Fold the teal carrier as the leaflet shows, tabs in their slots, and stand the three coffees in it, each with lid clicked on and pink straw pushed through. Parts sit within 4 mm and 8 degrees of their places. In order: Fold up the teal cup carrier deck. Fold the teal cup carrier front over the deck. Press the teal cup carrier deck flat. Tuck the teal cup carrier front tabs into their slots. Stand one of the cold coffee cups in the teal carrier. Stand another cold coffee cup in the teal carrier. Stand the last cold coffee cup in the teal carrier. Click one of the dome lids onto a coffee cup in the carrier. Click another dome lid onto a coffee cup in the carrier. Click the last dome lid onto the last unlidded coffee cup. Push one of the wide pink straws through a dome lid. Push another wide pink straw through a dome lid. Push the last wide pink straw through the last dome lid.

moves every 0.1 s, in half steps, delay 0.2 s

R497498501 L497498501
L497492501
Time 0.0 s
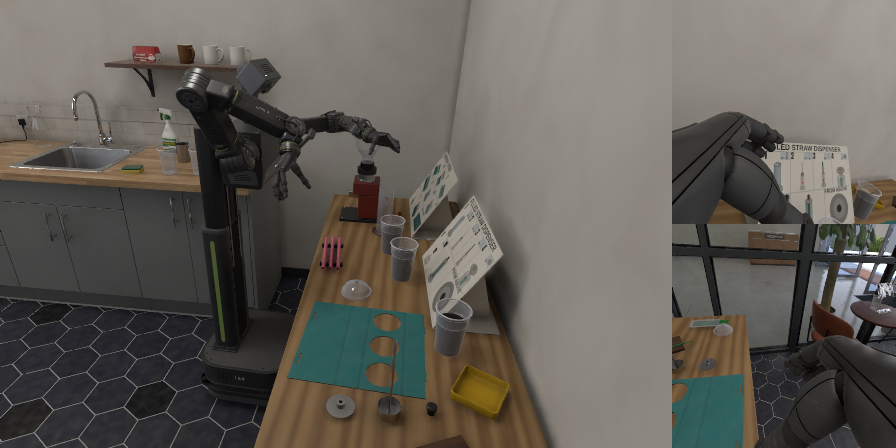C525 R473610536545582464437500423081t513490603i518589604m503590605r489590602l476588586e400546564 L545606635499543410405528514081t513510603i518411604m503411605r489410602l476412586e499606748

L497480501
L497462501
L497442501
L497438501
L497444503
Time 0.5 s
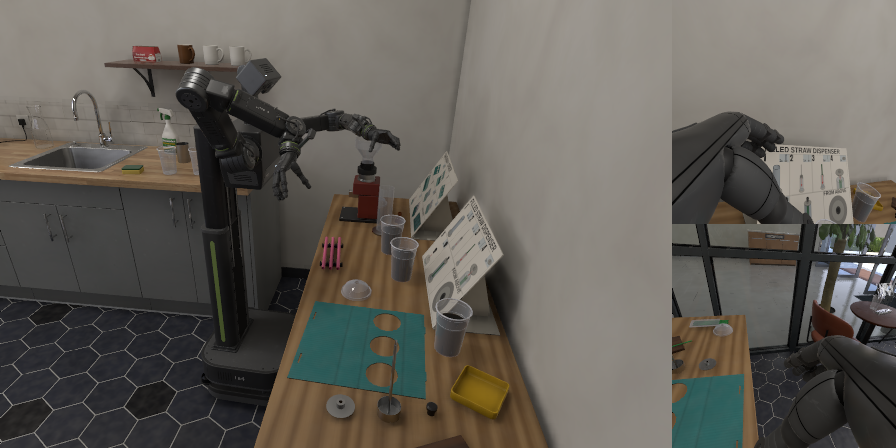C525 R473610536544582464437500423081t513490603i518589604m503590605r489590602l476588586e399546564 L545603635499543410405528515081t513510603i518411604m503411605r489410602l476412586e499604748

L497464503
L497480501
hold
hold
hold
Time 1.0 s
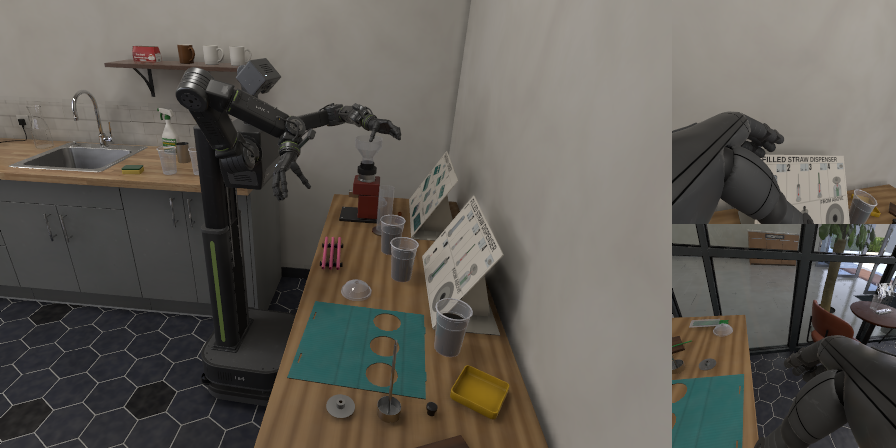C525 R473610536544582464437500423081t513490603i518589604m503590605r489590602l476588586e399546564 L545594635499543410405528515081t513510603i518411604m503411605r489410602l476412586e499598747

hold
L497498503
hold
L497498503
L497498503
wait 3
R497496501 L497496501
R497486501e503486499 L497486501e500482500
R497472501e504472500 L497472501e500468500
R497456501e504456500 L497456501e500452500
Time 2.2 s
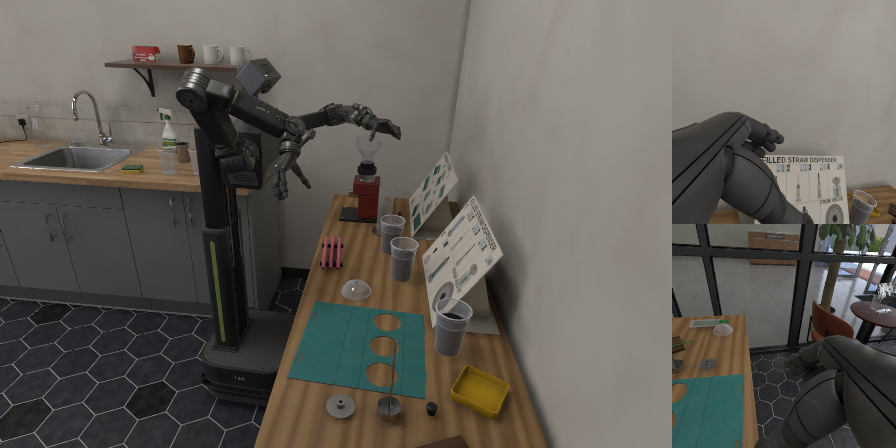C525 R473610536544582464437500423081t513490603i518589604m503590605r489590602l476588586e399546564 L545594635499543410405528515081t513510603i518411604m503411605r489410602l476412586e499598748

R497444503e502448501 L497442503e500444500
R497434503e499444502 L497434503e499438497
R497432501e499444502 L497432501e501438498
R497438501e502444501 L497438501e501442498
R499442502e503444499 L497444501e501444498
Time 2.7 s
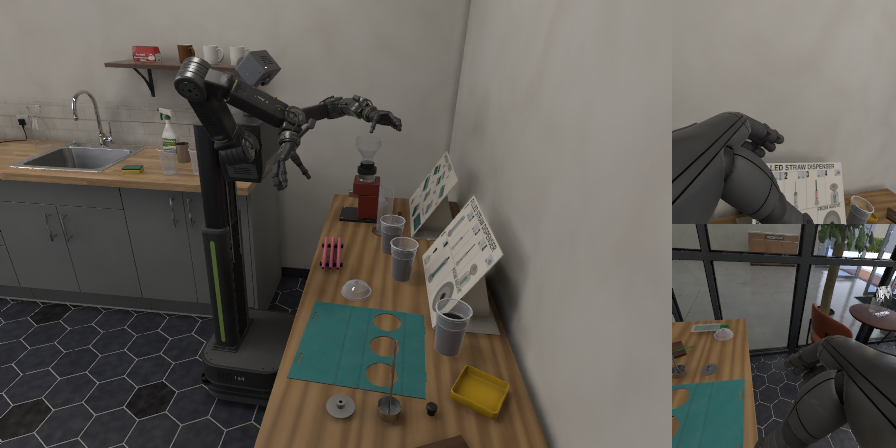C525 R473601536544582464437500423081t513490603i518589604m503590605r489590602l476588586e399538565 L545585635499543410405528515081t513510603i518411604m503411605r489410602l476412586e498588748

R499446502e504444500 L497446501e500446500
R499446502e503446499 L497446501e500446500
R497446501e503448499 L497446501e501448498
R497446501e503448499 L497446501e501448498
R497448501e503448499 L497448501e500450500
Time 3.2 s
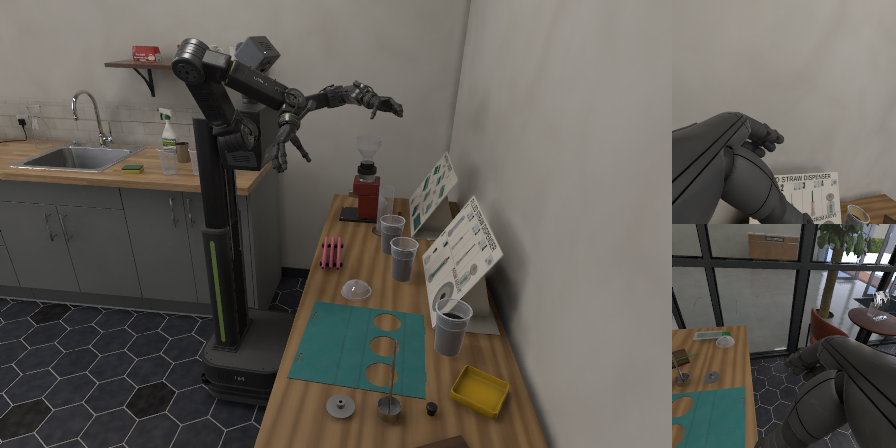C525 R473588536544582464437500423081t513490603i518589604m503590605r489590602l476588586e399526565 L545572635499543410405528515081t513510603i518411604m503411605r489410602l476412586e498576748

R497448501e503448499 L497448503e500450500
R497448501e503448499 L497448503e500450500
R497448503e503448499 L497448503e500450500
R497452503e505448498 L497452501e501452498
R497462503e509448495 L497462501e502458501
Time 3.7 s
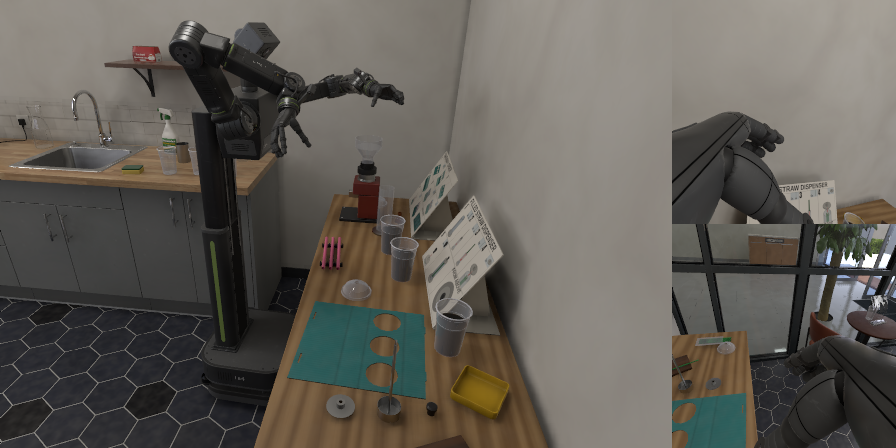C525 R473577536544582464437500423081t513490603i518589604m503590605r489590602l476588586e399515565 L545561635499543410405528515081t513510603i518411604m503411605r489410602l476412586e498565748

R497476501e509464495 L497474501e502472501
L497488501e500484500
Le500496500
R497496501
hold
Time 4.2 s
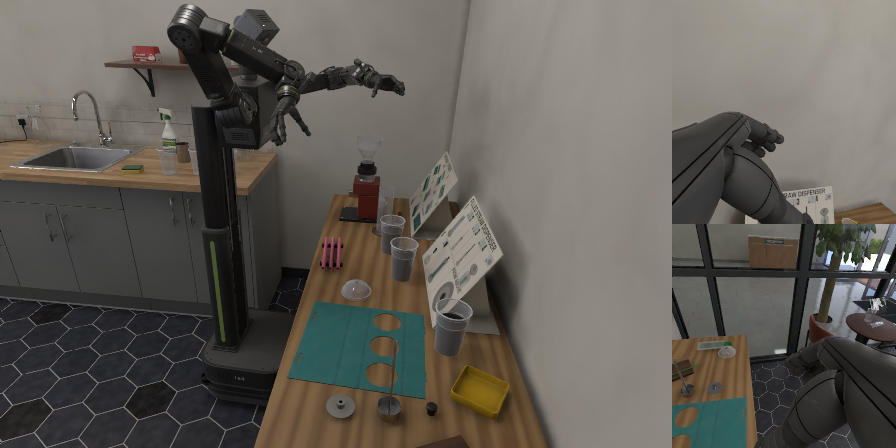C525 R473570536545582464437500423081t513490603i518589604m503590605r489590602l476588586e400506564 L545554635499543410405528515081t513510603i518411604m503411605r489410602l476412586e498558748

hold
hold
hold
B501497500
B501493500
B502488500
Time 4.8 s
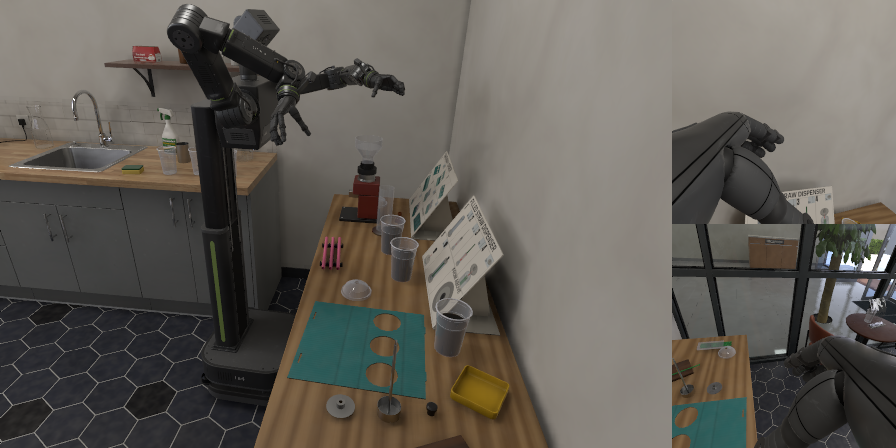C525 R473570536544582464437500423081t513490603i518589604m503590605r489590602l476588586e399506564 L545554635499543410405528515081t513510603i518411604m503411605r489410602l476412586e498558748

B503483500
B505478500
B505473500
B506469499
B507465499
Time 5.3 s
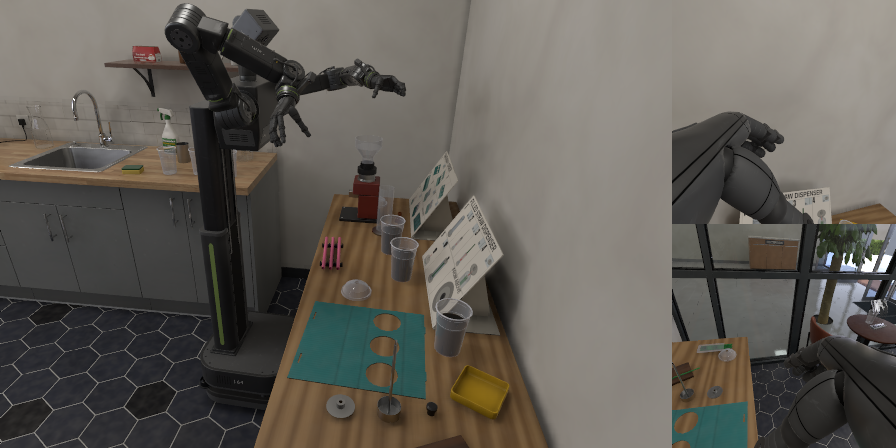C525 R473570530544582463437500423081t513490603i518589604m503590605r489590602l476588586e400506557 L545554629499543410405528514081t513510603i518411604m503411605r489410602l476412586e499558741

B508460500
B508456500
B509452500
B510449499
B511445499
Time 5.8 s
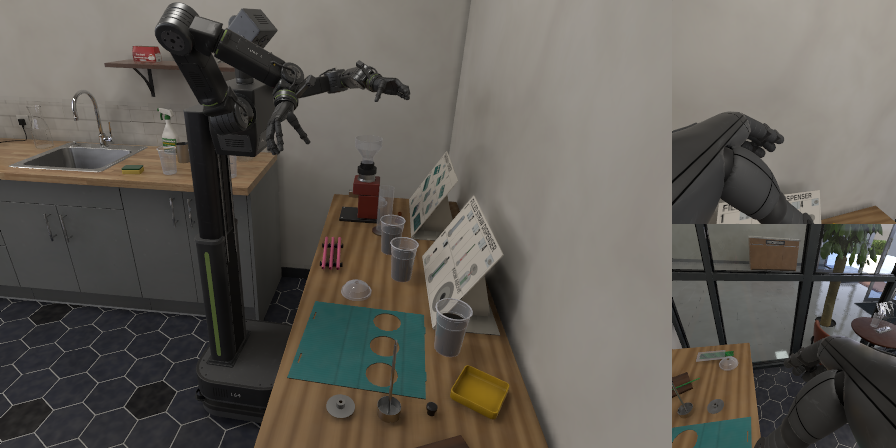C525 R474570511544582463437500423081t513490603i518589604m503590605r489590602l476588586e400506538 L546554610499543410405528515081t513510603i518411604m503411605r489410602l476412586e499558722

B511442499
B512439500
B512437500
B512435499
B513433499
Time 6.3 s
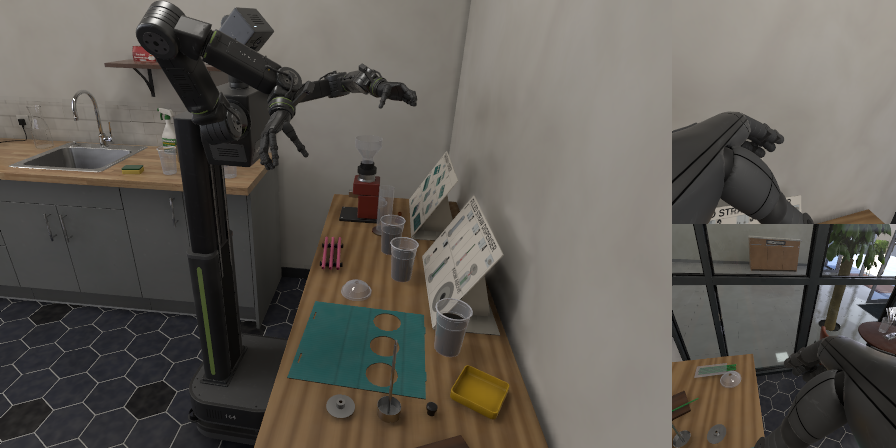C525 R474570481544582463436500423081t513490603i518589604m503590605r489590602l476588586e401506510 L547554580499543410405528515081t513510603i518411604m503411605r489410602l476412586e500558693

B513431499
B514430500
B514430499
B514429499
B513429499
